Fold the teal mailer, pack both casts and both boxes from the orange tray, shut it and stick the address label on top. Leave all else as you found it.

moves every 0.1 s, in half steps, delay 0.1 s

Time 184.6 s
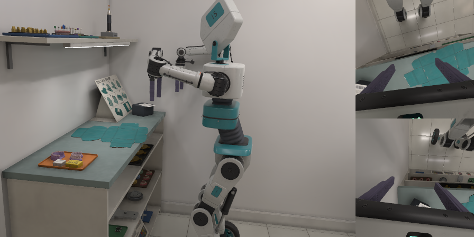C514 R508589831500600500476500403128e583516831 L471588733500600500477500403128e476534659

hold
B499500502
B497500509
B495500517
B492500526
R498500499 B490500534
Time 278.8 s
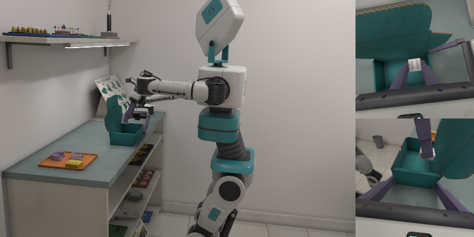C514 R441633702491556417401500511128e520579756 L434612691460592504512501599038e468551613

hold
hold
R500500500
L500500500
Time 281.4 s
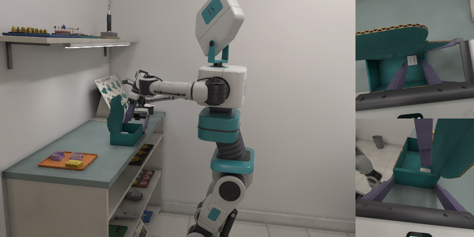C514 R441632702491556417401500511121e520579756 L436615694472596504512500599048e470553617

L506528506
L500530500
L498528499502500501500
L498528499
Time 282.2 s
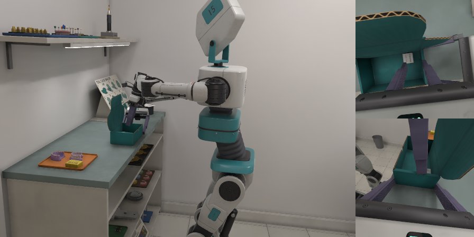C514 R441632702491556418401500511121e520579756 L437619697476597505512498599048e472555621

L495474466
L491472434
L488484416
L488494416
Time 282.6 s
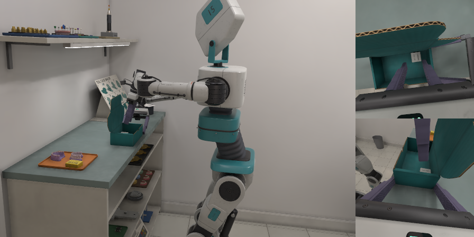C514 R441632702491556417401500511121e520579756 L436614687476597503512500599048e468553613

L489500414
L489502414
L491506415
L492512425
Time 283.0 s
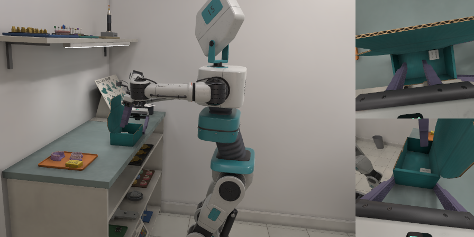C514 R441632702491556417401500511121e520579756 L434614668475597504512499599048e463554594

L495520455
L498526485
L499528497
L500528500
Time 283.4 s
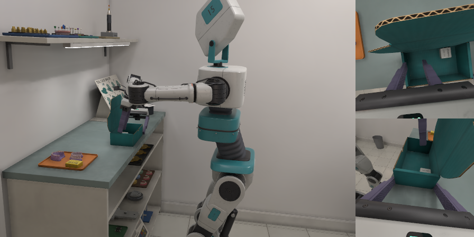C514 R441632702491556417401500511121e520579756 L433618660476597503512500599048e463556584

L500524500
L498518499
L499496497
L498472499
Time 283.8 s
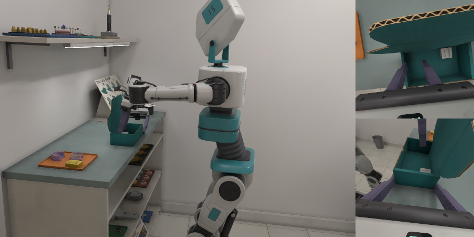C514 R441632702491556417401500511121e520579756 L433619660475597502512501599048e463556585

L500470500
hold
hold
hold
R500500500500500500507 L503486460500498504500
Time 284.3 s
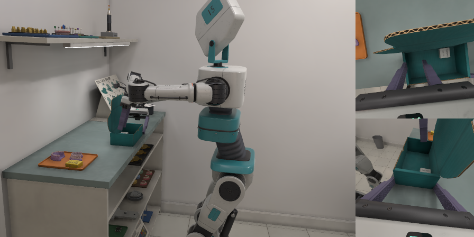C514 R441632702491556417401500511121e520579756 L433615660476597503512500599048e463554584

L504474416501496510530
L498474396501492510500
L491482396499488509500
L482488398499486509500
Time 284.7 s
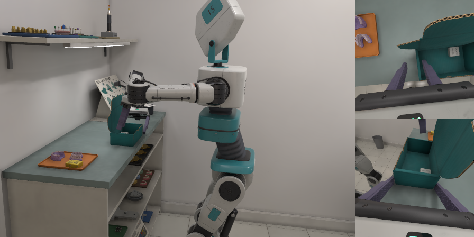C514 R441632702491556417401500511128e520579756 L433611645470595503509500600048e464553569

L474490400499486509500
L457496413500490507500
L438502429500492504500
L418508443498494503500
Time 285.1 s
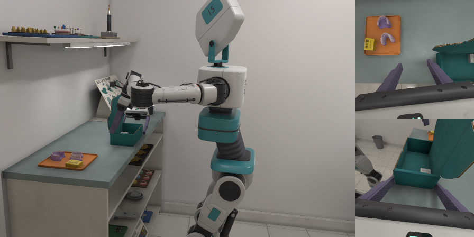C514 R441632702491556417401500511128e520579756 L427609624464593500500500600078e470553552

L409510449
L407512453499498502500
L404512453501496503500e496496507
L403512455500496504500e495498511
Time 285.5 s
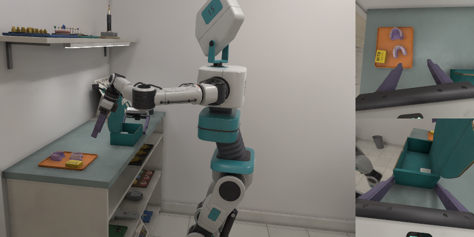C514 R441632702491556417401500511128e520579756 L408611612463593498497500600078e471554549

L405510456500498504500
L406510454500498504500
L406514454
L418524462500498504500
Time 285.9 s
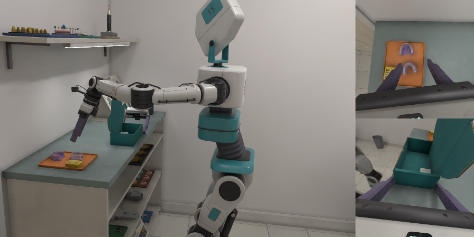C514 R441632702491556417401500511128e520579756 L390613604462592498495500600078e469554554

L434534469500498504500
L461524483
hold
hold
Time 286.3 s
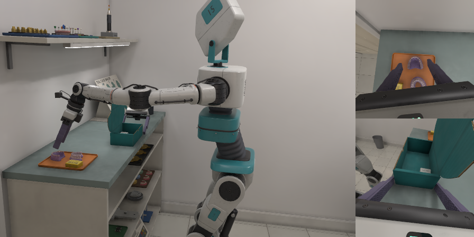C514 R441633702491556418401500511128e520579756 L374619595460592497493500600078e466557562

hold
L498526503500512500500
L498548503500524500500
L499554502500518500500
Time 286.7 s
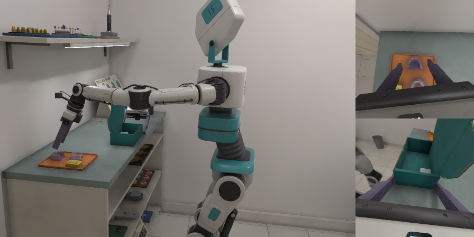C514 R441632702491556417401500511128e520579756 L373621596460591498497500600078e467558561

L499546502
L499536502
R500500500 L500526500
L500512500
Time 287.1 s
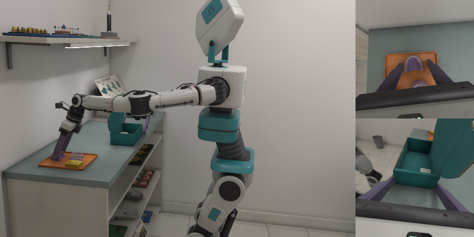C514 R441632702491556417401500511128e520579756 L373630596460592502505500600078e467562562

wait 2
L500500500500500500460
L500500500500500500460
L500500500500500500460
hold
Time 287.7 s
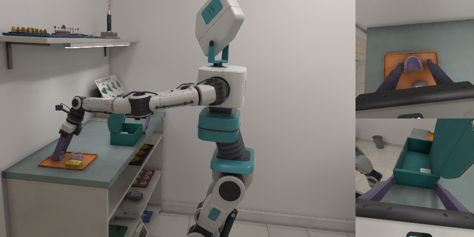C514 R441632702491556417401500511128e520579756 L373633596460591502505500600078e467563562

L500500500500500500460
L500500500500500500490
L500500500500500500490
L500500500500500500490
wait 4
R503490530 L500484500
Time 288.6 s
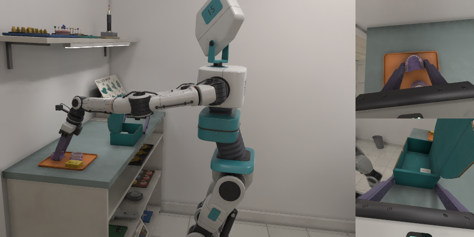C514 R441632702491556417401500511128e520579756 L373633596460591502505500600062e467563562

R507478558502500501460 L502464501
R506470562514502504460 L507436504
R504468554527502505460 L516418508
R505468550534502506500 L541430518500502500500
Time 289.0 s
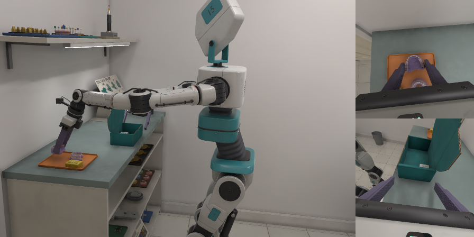C514 R442628713489561422401498512128e523575759 L374623597459591502505501600062e467560560

R504468547534504506500 L567454532
R500468542533504508460 L587474541
R496468537533504508472 L596484547
R491468527533506508500e514456516 L599488549
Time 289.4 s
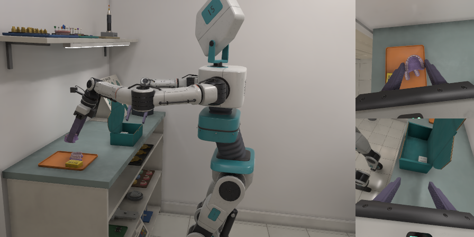C514 R442621723484578440401489513086e528566766 L389613604458591502506501600062e470555551

R488468520531506510500 L601488550502502497500
R487468518531506510500 L601488550
R487468518531508510500e501482503 L599488549e502488497
R485466517531508510500e499466502 L597490552
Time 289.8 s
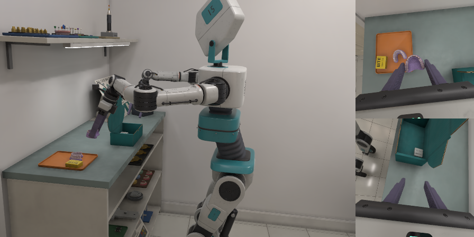C514 R440614728475589461403479514060e530558769 L411610614459591503507500600062e473554546

R485468517531506510500 L592492556499502497500
R485464517531506510500 L572498570
R486468515530506509500 L550504587501502498500
R491480511519504507500 L530510600500504500500
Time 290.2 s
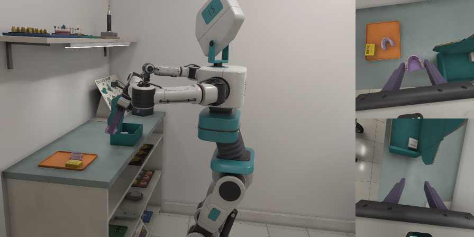C514 R437606731467593485406468512060e529551769 L428609628459591503507500600062e471553550

R497494505 L517512606500504500500
L511512612500504500500
L511512612502504501500
L511512609502504501500
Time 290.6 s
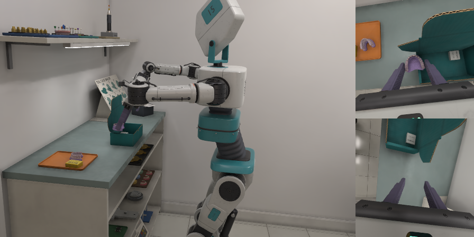C514 R436604732464593491407466512060e529549768 L432611651460592503510501600062e464554571

L510512602502504501500e498498592
L505508564502504501500
L501500522
hold
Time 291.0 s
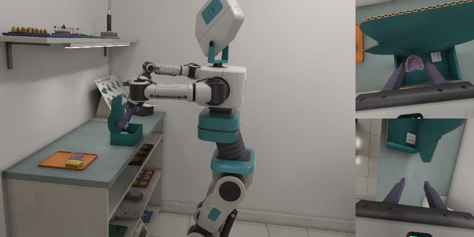C514 R436605732465593490407466512060e529549768 L434614669460591504512501599062e463554590

hold
L500500500
hold
L495524501
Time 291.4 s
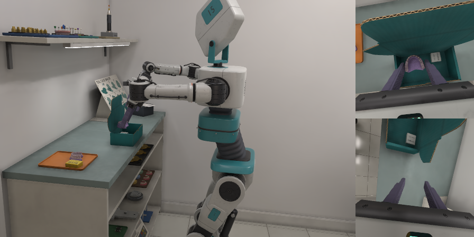C514 R436604732465593490407466512060e529549768 L434613668460591505513500599062e463554590

L485566502
R500500500 L485584502
L490570501
L496548500
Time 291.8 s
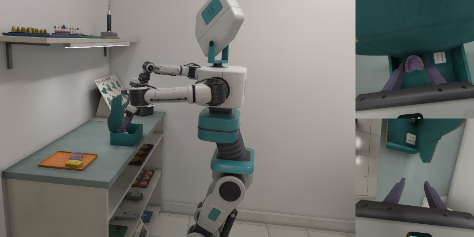C514 R436604732465593490407466512060e529549768 L431627669460591505512500599062e463560590

L500532500
L500520500500500500510
L500510500500500500508
hold
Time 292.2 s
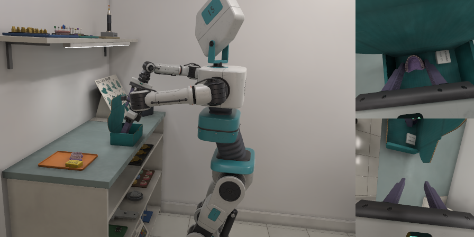C514 R436604732465593490407466512060e529549768 L431633669460591505513500599062e464564591

hold
hold
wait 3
L501468498
L504434498
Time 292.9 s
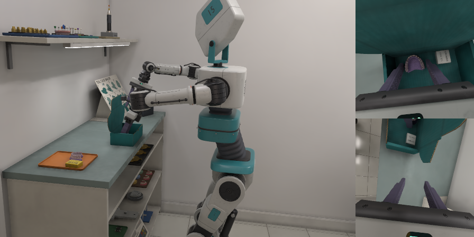C514 R436604732465593490407466512060e529549768 L431633669459591505513500599070e464564591

L509412496
L512408491498496499500
L509426473499488497500
L502454450502480497503
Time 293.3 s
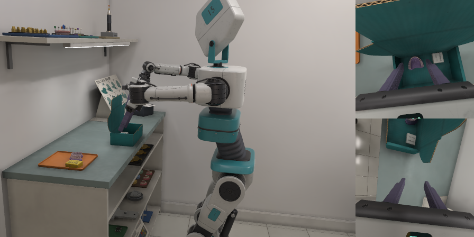C514 R436604732465593490407466512060e529549768 L433616668459591505512500599070e463556589

L495482424503472495500
L492498409504466493500
L491508403504464493500
L491508403503464495503
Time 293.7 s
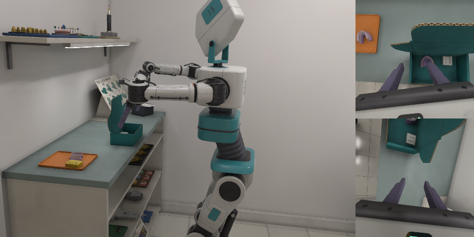C514 R436604732465593490407466512060e529549768 L432610653462593500492497600070e463554578

L492508402501464494500
L491508403502462492500
L482508407504462493500e518498440
L473506413503464495500
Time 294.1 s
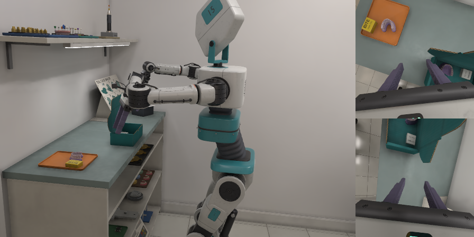C514 R436604732464593490407466512060e529549768 L431611634467594493468495595073e466556563

L465504420503464495500
L458504423502464492500
L451504426504464493500
L451504426503462495500
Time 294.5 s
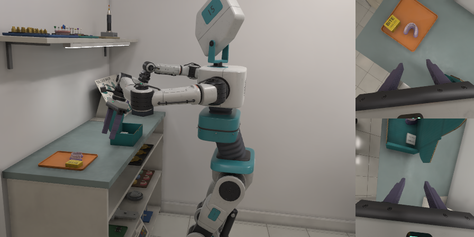C514 R436604732464593490407466512060e529549768 L424613615474596488443495582073e469556553

L453502427503462495500
L452502429503464495500
L450504428503464495500
L450504428503464495500
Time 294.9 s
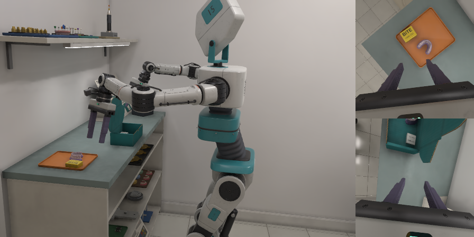C514 R436604732464593490407466512060e529549768 L412613597484597485420496560073e471556550

L452502429502464497500
L453504431502464497500
L458516439504466498500
L465526450504470498500
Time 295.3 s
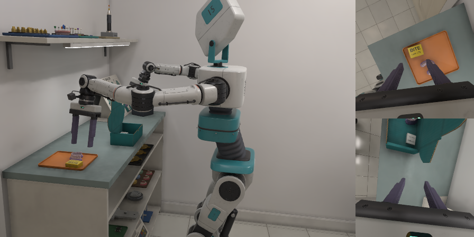C514 R436604732464593490407466512060e529549768 L403614583492598484408499538073e470555553

L480520471501482498500
hold
hold
L500500500499500502500
